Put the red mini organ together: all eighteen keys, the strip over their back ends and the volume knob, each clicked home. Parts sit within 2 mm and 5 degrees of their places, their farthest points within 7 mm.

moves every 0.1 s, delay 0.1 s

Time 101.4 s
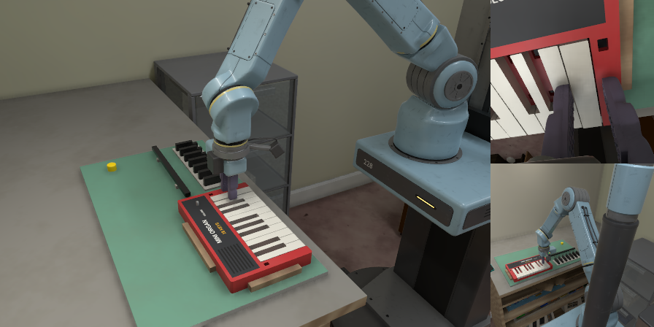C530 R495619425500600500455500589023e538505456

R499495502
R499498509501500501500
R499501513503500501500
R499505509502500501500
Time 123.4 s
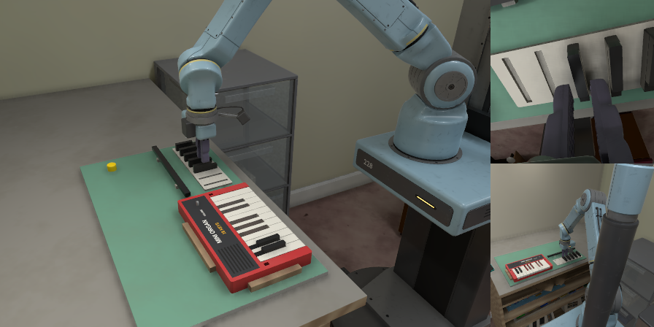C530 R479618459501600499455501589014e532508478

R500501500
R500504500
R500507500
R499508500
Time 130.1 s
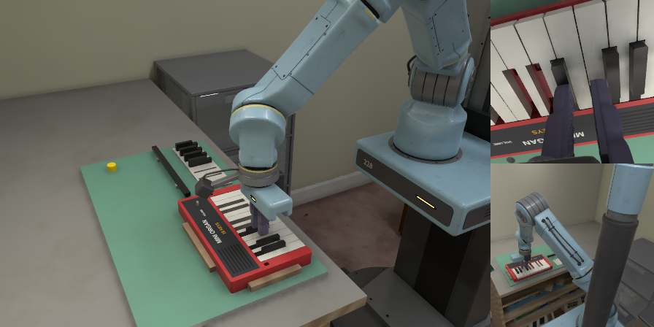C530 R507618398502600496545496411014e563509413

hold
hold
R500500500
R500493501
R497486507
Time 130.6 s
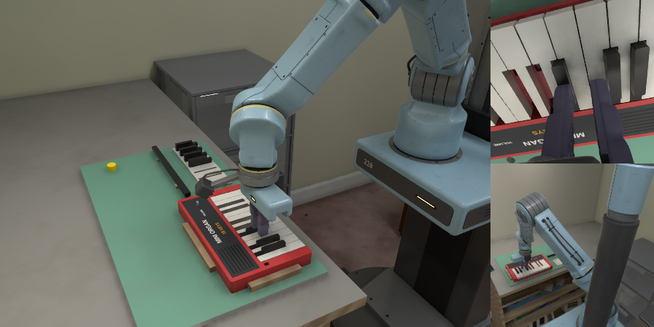C530 R507618398502600497545496411014e563509413

R494484514500500500500
R487490526
R482495537501500500500
R478498545
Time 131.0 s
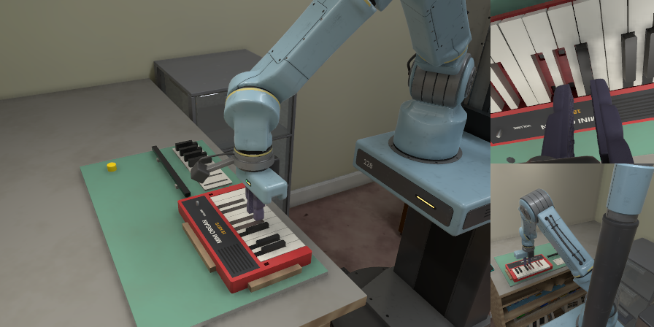C530 R503613406502600497545496411014e560505419

R477499548
R477500549501500500500e477498526
R476500550
R476500550501500501500
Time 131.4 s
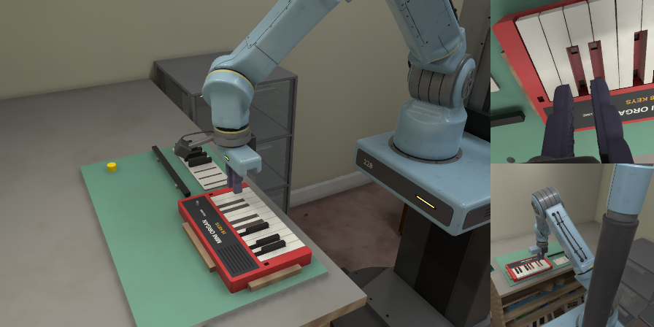C530 R493612427502600498545497411014e551505430

R476501550
R477500549
R476500549501500500500
R478501546
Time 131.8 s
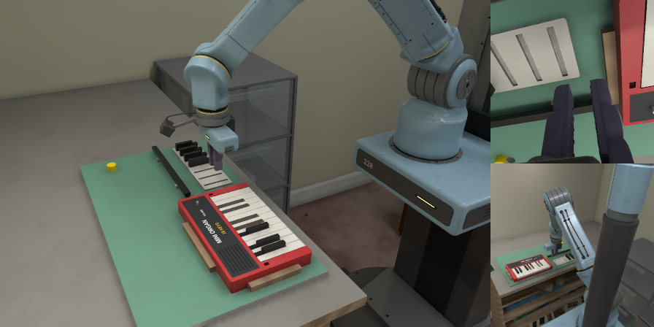C530 R483612449501600498545498411014e542507441

R480502542501500501500
R484507534
R488512524
R493513513
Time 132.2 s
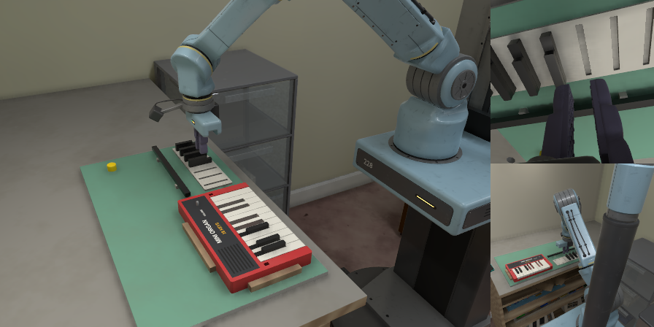C530 R475615466500600499545499411014e534511449

R497510506
R499506501
hold
hold
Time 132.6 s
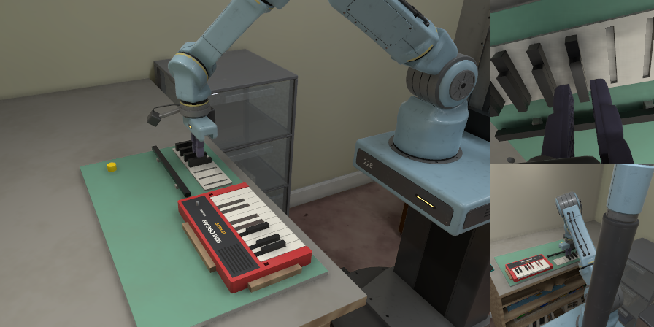C530 R474619468500600500545499411014e532513449

hold
R500503500
R500507500
R500508499
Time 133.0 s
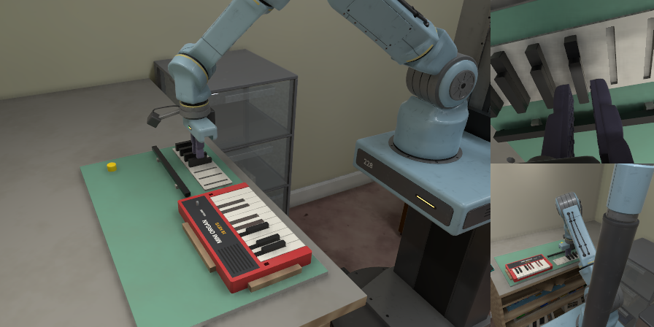C530 R474620468500600500545500411014e532514449

R500506499
R501503499
hold
hold
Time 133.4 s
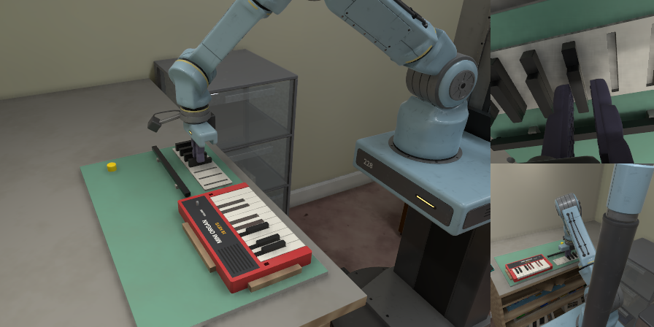C530 R474621468500600500545500411014e531515449

R500500499500499500486
hold
R500500500500500500500
hold
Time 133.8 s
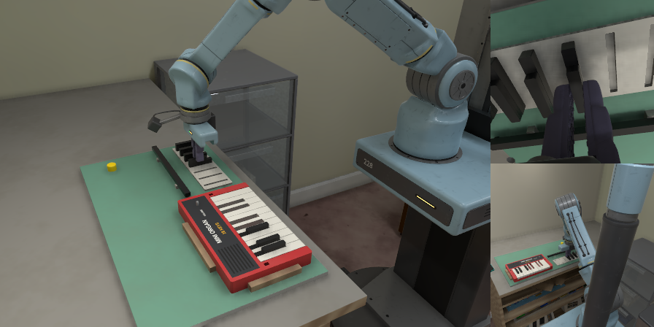C530 R474621468500600500545500411008e531515449

hold
hold
R500497500
R500492500
R501486498500498500500
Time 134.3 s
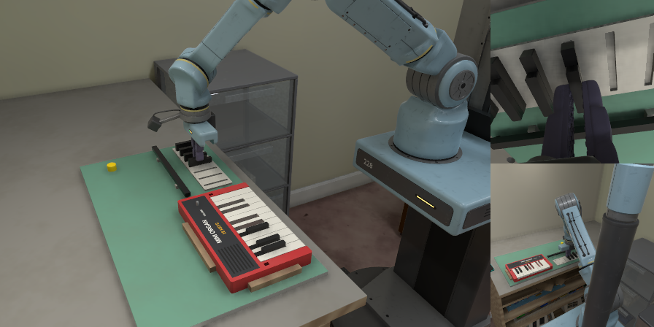C530 R474620468500600500545500411008e532514449

R502483495500493500500
R507482486500481500500
R512483477500467500500e516481504
R516486467501454499500e517481504
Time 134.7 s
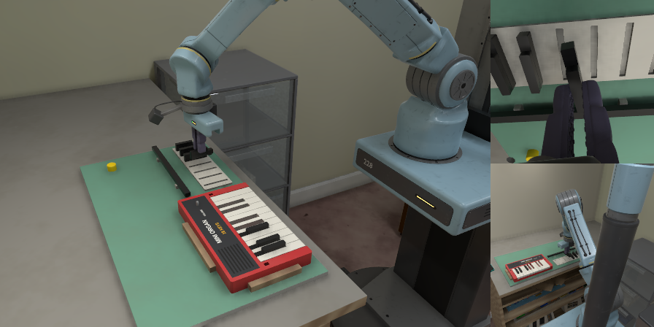C530 R477612462500600499568500427008e537507450

R518491461501446499500
R519496458500443499500
R520498457499442500500
R521500458500442500500
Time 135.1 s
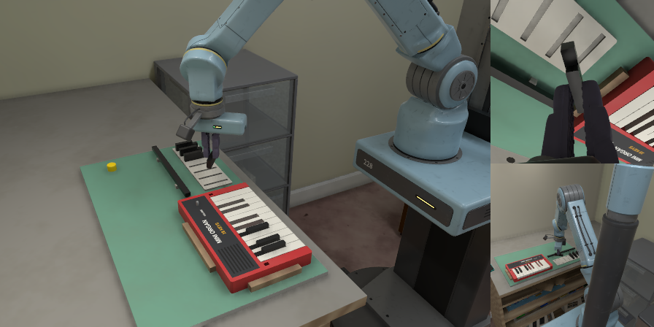C530 R485610444500600500600500502008e543501450

R521500457500441499500
R520501458500442499500
R519500458500442499500
R520500458500442500500
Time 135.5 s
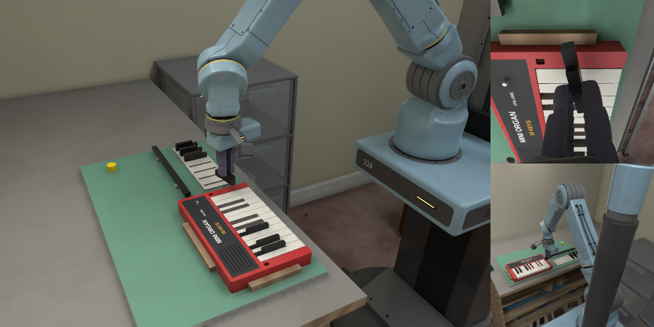C530 R494610426501600500561499579008e546500448

R520500458499443500500
R519500460499444499500
R517501464500449500500e496505497
R514506471500460500500
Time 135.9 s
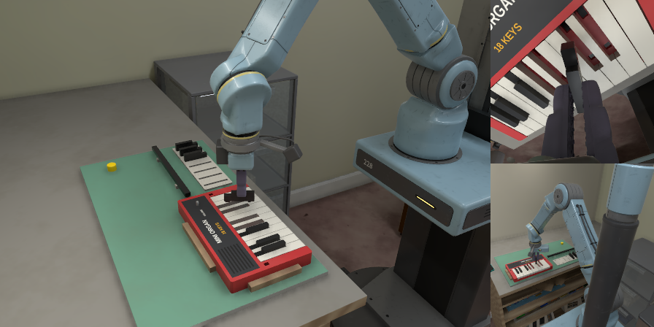C530 R502610409501600500484500599008e545501446

R510511479500471500500
R506513488499483500500
R503511495499493500500
R501506499500498500500
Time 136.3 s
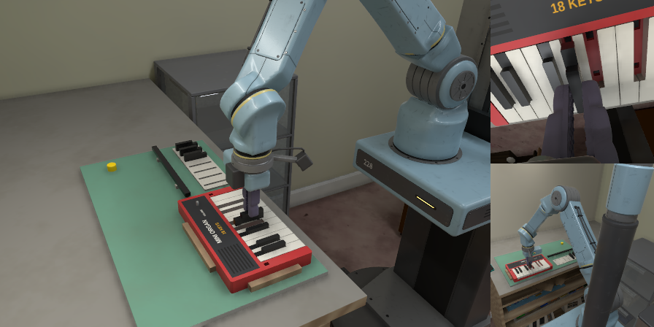C530 R505615402501600499456501590008e543504444

hold
hold
hold
R499501500501500501500
R500503500503500501500
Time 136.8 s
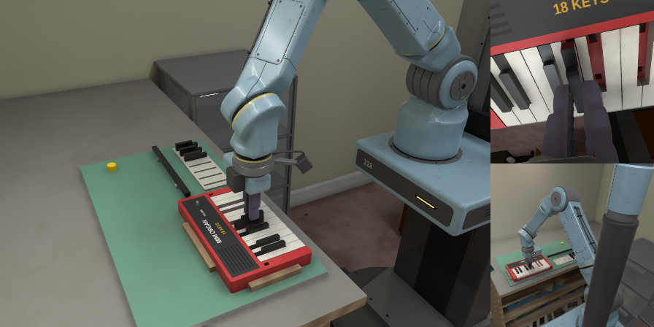C530 R505615402501600500455501589008e543504443

R500505500
R500507500
R500506500
R500505500
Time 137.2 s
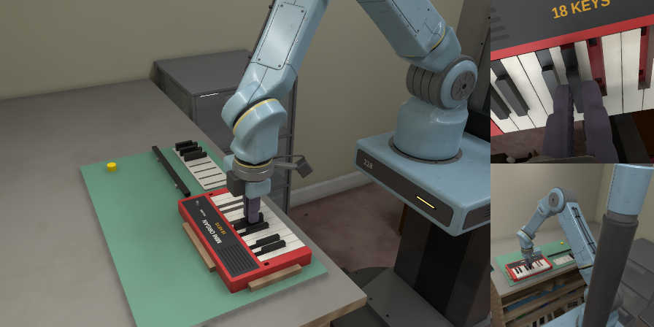C530 R505617402500600502455498589008e542506441

hold
hold
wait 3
R500501501500500500510
R500501501500500500506
